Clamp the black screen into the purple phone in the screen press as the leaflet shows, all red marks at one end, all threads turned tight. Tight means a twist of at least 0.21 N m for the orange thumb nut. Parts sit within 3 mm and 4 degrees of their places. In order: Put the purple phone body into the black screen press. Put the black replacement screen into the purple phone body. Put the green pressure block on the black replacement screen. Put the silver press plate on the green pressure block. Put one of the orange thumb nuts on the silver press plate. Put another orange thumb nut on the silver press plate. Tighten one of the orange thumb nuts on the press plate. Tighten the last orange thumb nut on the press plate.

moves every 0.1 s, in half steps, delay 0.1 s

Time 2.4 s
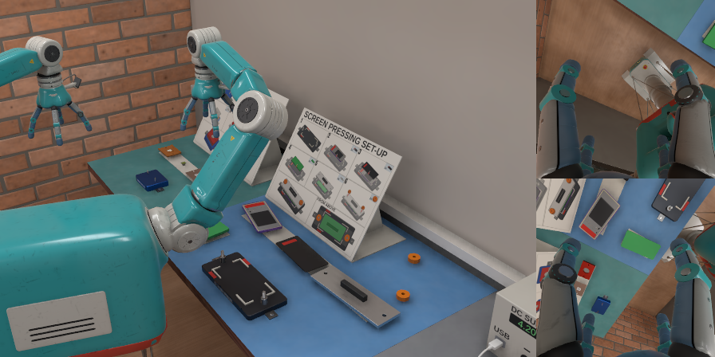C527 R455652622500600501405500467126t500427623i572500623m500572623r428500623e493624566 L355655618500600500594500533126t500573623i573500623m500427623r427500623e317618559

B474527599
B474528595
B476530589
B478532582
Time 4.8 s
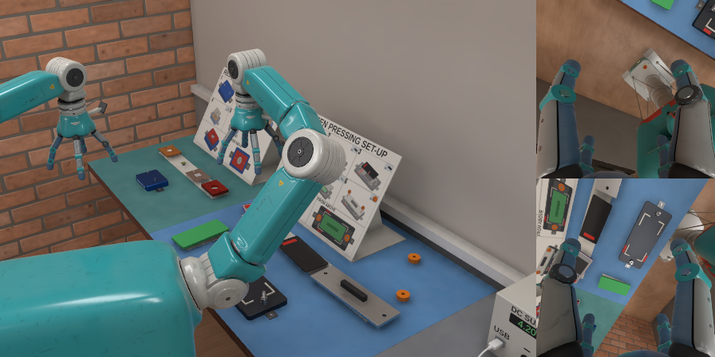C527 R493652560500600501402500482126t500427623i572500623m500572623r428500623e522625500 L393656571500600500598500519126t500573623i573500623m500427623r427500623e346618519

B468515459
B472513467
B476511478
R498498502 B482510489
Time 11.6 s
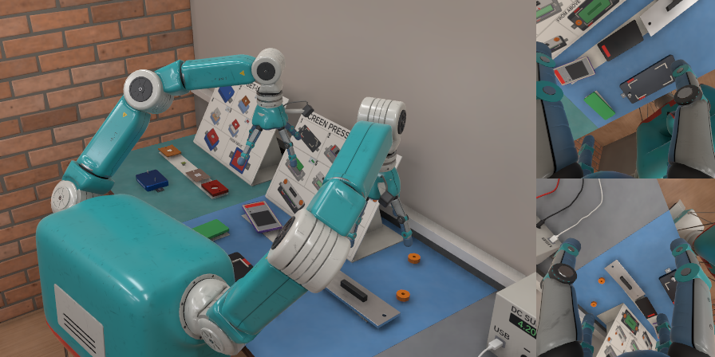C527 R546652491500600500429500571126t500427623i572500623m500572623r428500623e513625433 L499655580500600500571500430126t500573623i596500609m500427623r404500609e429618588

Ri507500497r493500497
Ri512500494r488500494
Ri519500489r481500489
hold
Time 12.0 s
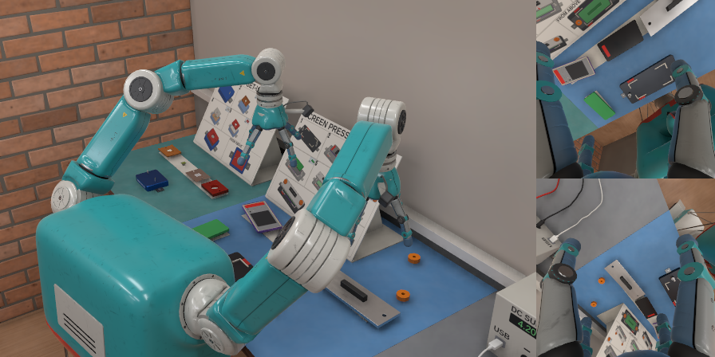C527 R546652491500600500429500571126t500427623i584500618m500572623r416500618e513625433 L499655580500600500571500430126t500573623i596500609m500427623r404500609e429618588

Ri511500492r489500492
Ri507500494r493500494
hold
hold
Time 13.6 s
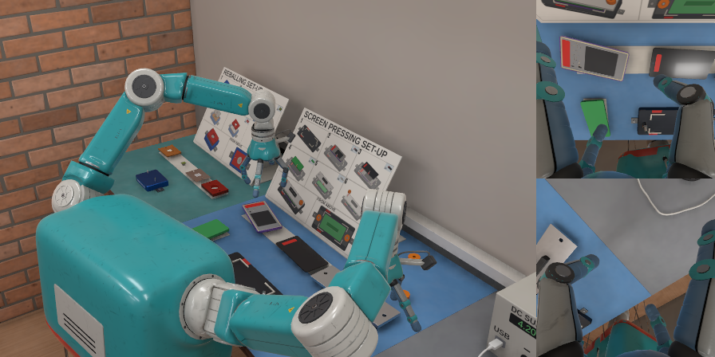C527 R549694484500600500434500425083t500449623i596500608m500546623r404500608e524648416 L493696615500600499599500487086t500552624i596500609m500453623r404500609e423626610

R502534570500398500500t500504500m500501500 L488584573502460498500e502540544
R502518580502398500500t500506500m500491500 L489584564500466498500t500499500e501550552
R502508588502398500500t500515498i498500501m500476496r502500501e598576587 L489578550500474500500e504550544
R501502592500398500500t500501500i502500498m500502500r498500498 L495564528500484500500
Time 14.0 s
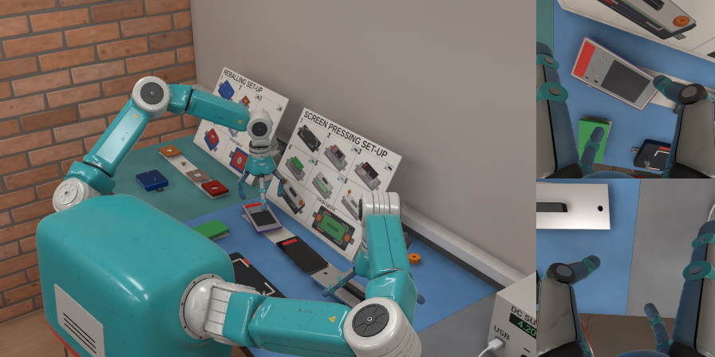C527 R549700501500600500505500400068t500456623i594500611m500538623r406500611e545664430 L490714629500600500599500513088t500551623i595500610m500450623r405500610e423636620

R501498594500398500500e569548610 L497542510500492500500
R499498598502402500500i502500498r498500498e545512604 L498518502
R497496596502412500500i503500497r497500497e527486594
R498496578502434498500i503500497r497500497e516486575 L498498498
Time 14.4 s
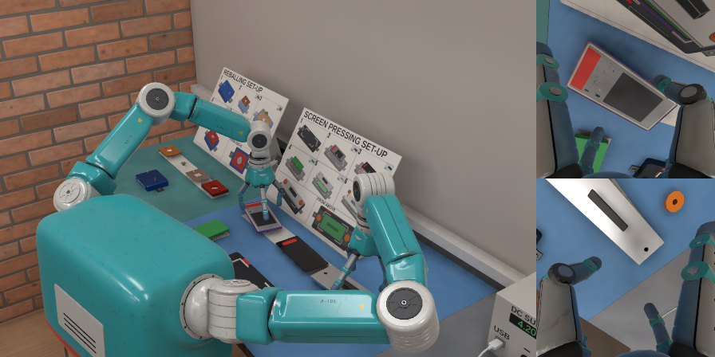C527 R550700522499600500569500428078t500454623i593500611m500546623r407500612e556668453 L490720631500600500599500516088t500551623i595500610m500450623r405500610e424639621

R501498552502458498500i503500497r497500497e509494551
R501498524500480500500e505498524
R498498506500494500500
hold
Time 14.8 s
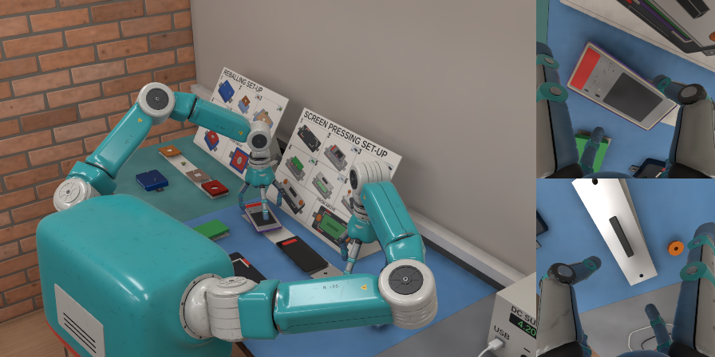C527 R550700529500600499582500443079t500454623i592500612m500547623r408500612e557667460 L490720631500600500599500516088t500551623i595500610m500450623r405500610e424638621

R498498498
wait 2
R498494496 L498494498
hold
R498494498 L498494498
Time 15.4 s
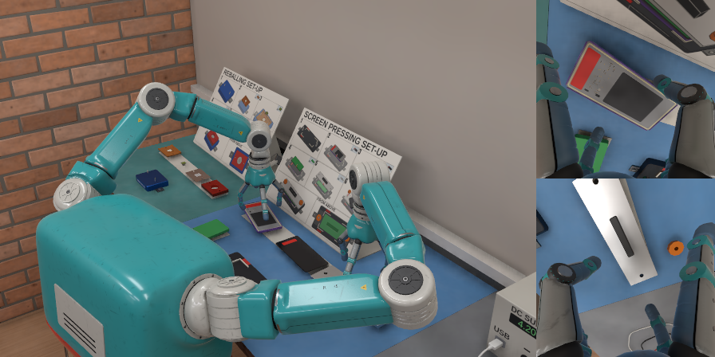C527 R550699528500600500582500443079t500454623i592500612m500547623r408500612e557667460 L490720631500600500599500516088t500551623i595500610m500450623r405500610e424638621

hold
hold
L498520504
L498542506
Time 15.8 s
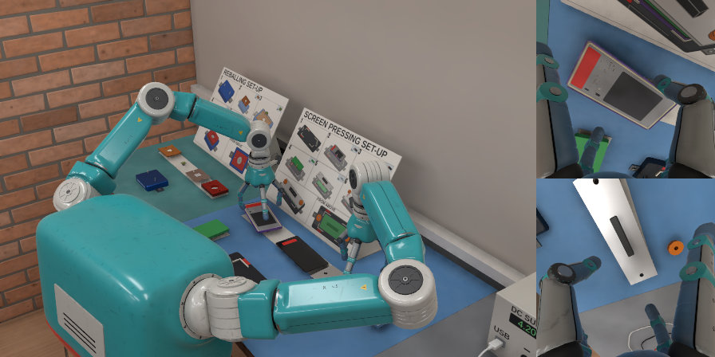C527 R550699528500600500582500443079t500454623i592500612m500547623r408500612e557667460 L490721631500600500599500516088t500551623i595500610m500450623r405500610e424639622

L500546506
L500534502
L500516500
hold
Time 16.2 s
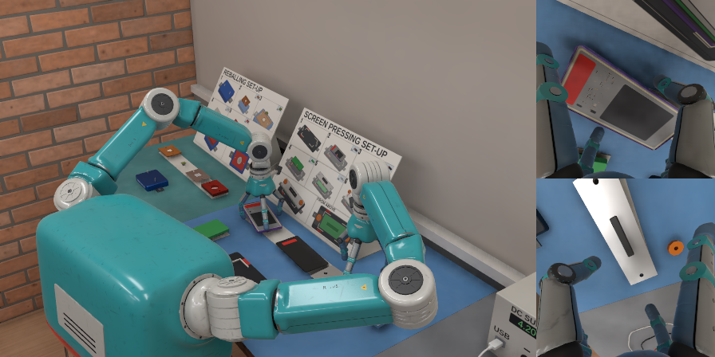C527 R550699528500600500582500443079t500454623i592500612m500547623r408500612e557667460 L490729632500600500599500516088t500551623i595500610m500450623r405500610e426643623

hold
hold
Lt500492500m500508500r499500499
Lt500488500m500512500
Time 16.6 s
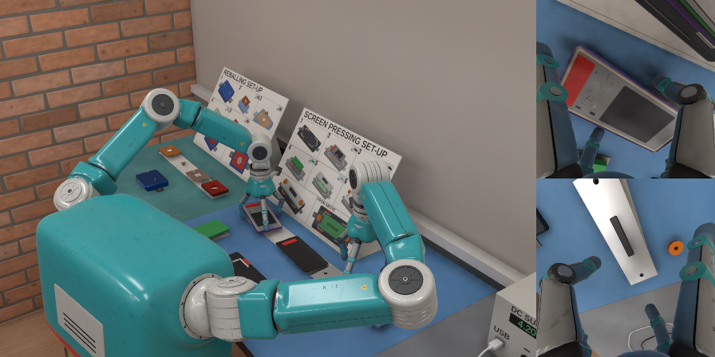C527 R550699528500600500582500443079t500454623i592500612m500547623r408500612e557667460 L490729632500600500599500516085t500549624i595500610m500451623r405500610e426643623

Lm500512500
Lt500490500
Lt500495499i501500499m500509499
Lt500484496i499500501m500525494r501500501
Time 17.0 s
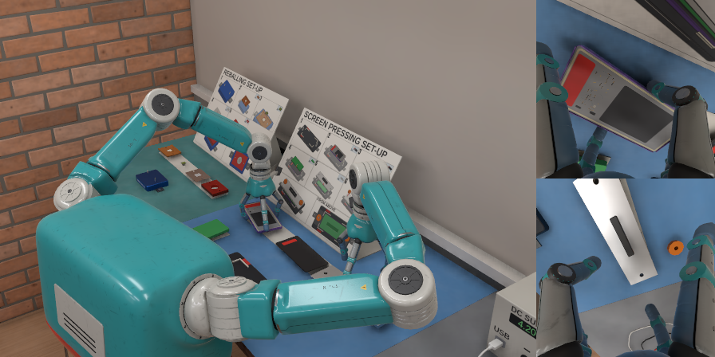C527 R550699528500600500582500443079t500454623i592500612m500547623r408500612e557667460 L490729632500600500599500516072t500542624i595500610m500456624r405500610e426643623

Lt500474491i496500503m500539485r504500503
Lt500472490i494500505m500541483r506500505
L498494498t500470489i494500504m500542482r506500504
L498492498t500471490i495500504r505500504
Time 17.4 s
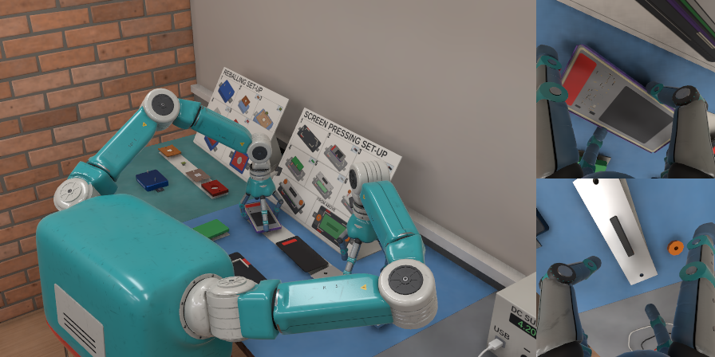C527 R550699528500600500582500443079t500454623i592500612m500547623r408500612e557667460 L490729632500600500599500516069t500540623i590500614m500458623r411500614e426643623

R492500508500496500500 L498482498i494500504r505500504
R481504527500486500500 L498468498i494500504m500543482r506500504
R467508552500472500500e505496550 L497448490i496500502r503500502
R456512572502458500500e502492576 L491430472500496500500i497500502
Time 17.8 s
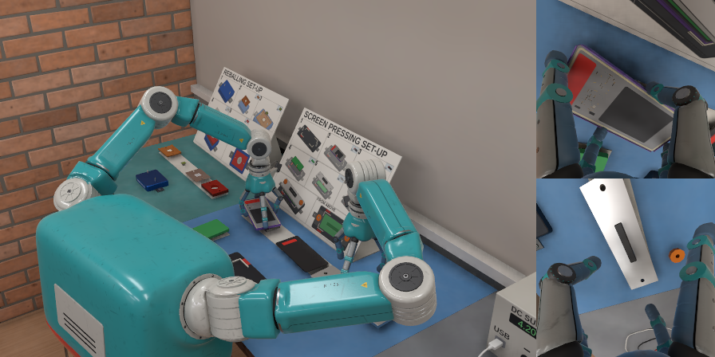C527 R546701534500600500588500452079t500454623i592500612m500547623r408500612e558667466 L490724631500600500599500516069t500540623i584500618m500458623r416500618e425640622

R448514585502444500500 L481430441500494500500i496500502r501500501
R443518593500434500500e495504602 L471450410500492500500e476438463
R441518595500430500500e485494605 L465470392500490500500
R441516595502428500500 L464484386500488500500i496500502m500542482r500500499
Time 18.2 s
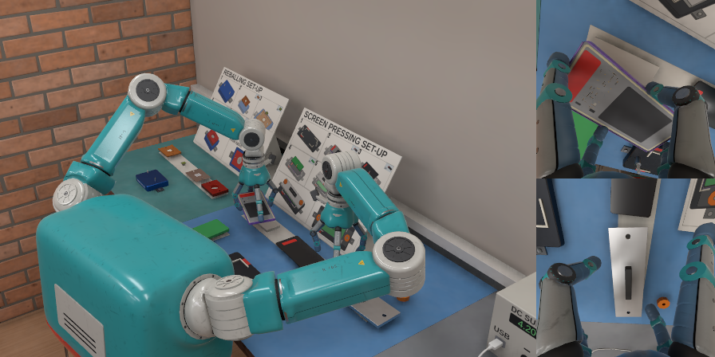C527 R535705554500600499600500496079t500454623i592500612m500547623r408500612e556666487 L485713614500600500598500522069t500540623i583500618m500458623r416500618e420628615

R441518595502428500500 L462490384500488500500
R443520595502430500500 L464492384500488500500i495500503
R445524591502436500500 L462492382500488502500
R448530583502444500500 L462492382500488502500
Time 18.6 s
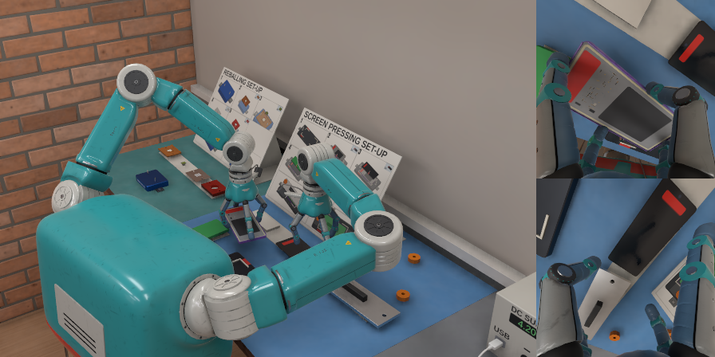C527 R523710575500600500589500546079t500454623i592500612m500547623r408500612e549670509 L478712589500600500595500531069t500540623i583500618m500458623r418500619e419618603

R461536562502460500500 L464494388500490500500e503474448
R478540535502478500500 L465498392500490500500e507480450
R491532512500492500500 L472506412e510486452
L481518443498496500500
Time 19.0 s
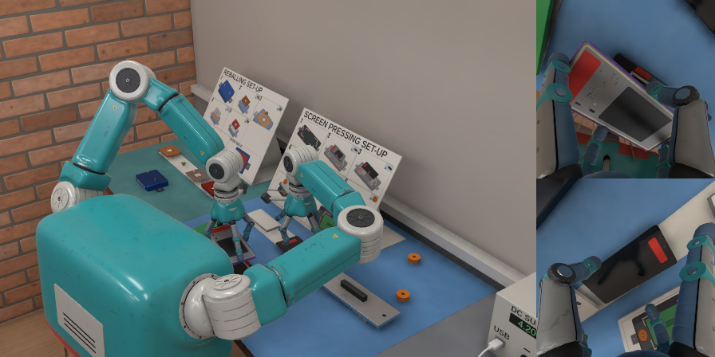C527 R517718584500600499578501562079t500454623i592500612m500547623r408500612e544674518 L471712567500600501593500537069t500540623i583500618m500458623r418500619e420614591

R498500500 L489520471498498500500
R500496500502500500500 L497512490
L498504496
hold
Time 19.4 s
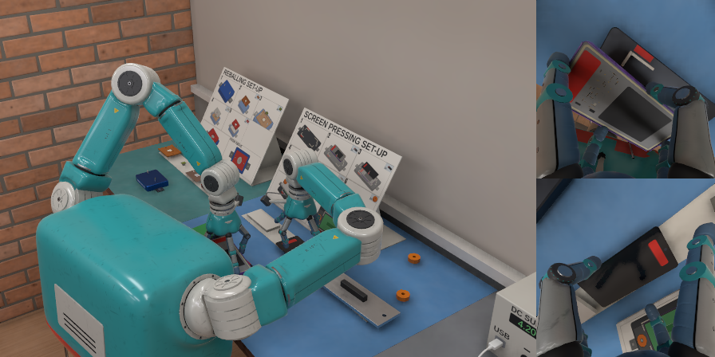C527 R517718584500600500578500563079t500454623i592500612m500547623r408500612e544675518 L470716563500600500592500538069t500540623i583500618m500458623r418500619e422614589

hold
hold
R498498498
R498510498 L508498492498498500500
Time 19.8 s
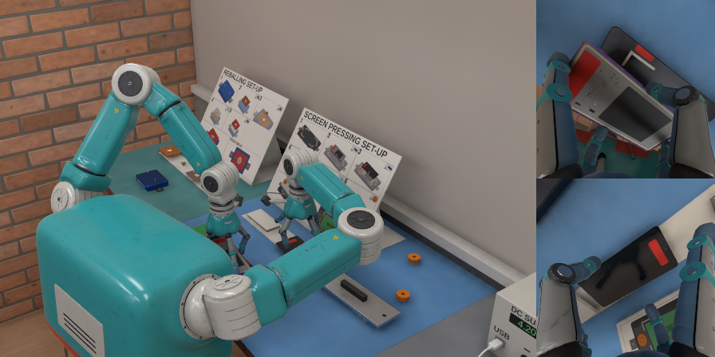C527 R517718584500600500578500563079t500454623i592500612m500547623r408500612e544675518 L470716563500600500592500538069t500540623i583500618m500458623r418500619e422614589

R500530498 L523500481496492500500
R502542500 L538508468496488500500
R502540500 L548518458494484500500
R502526498 L540526462494486500500
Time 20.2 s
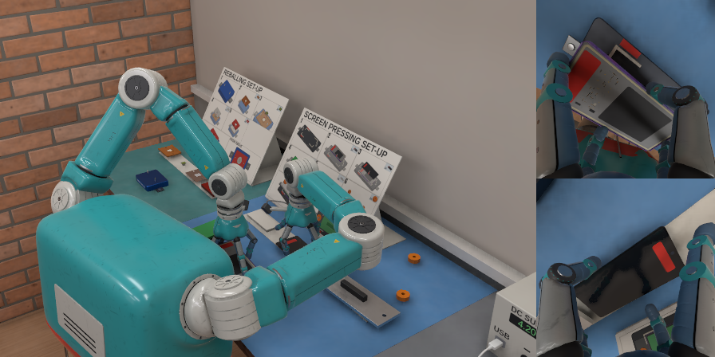C527 R518726584500600500578500563079t500454623i592500612m500547623r408500612e545679517 L477719557500600496589501546069t500540623i583500618m500458623r418500619e429618586

R500510498 L521534481496492498500
L504534494
L498524498
L498510498
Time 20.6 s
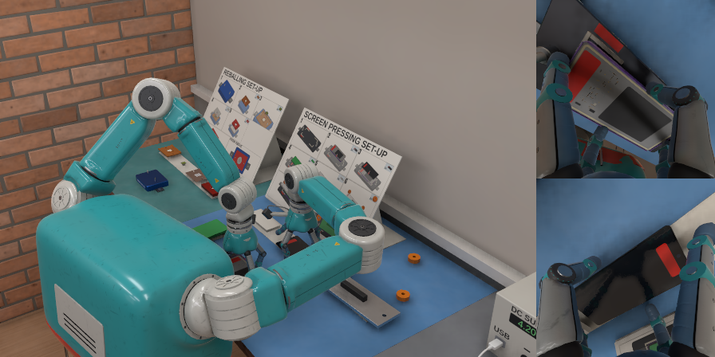C527 R518728584500600500578500563079t500454623i592500612m500547623r408500612e545680517 L480726555501600495587502549069t500540623i583500618m500458623r418500619e435622583

L500502500
hold
hold
L498496498
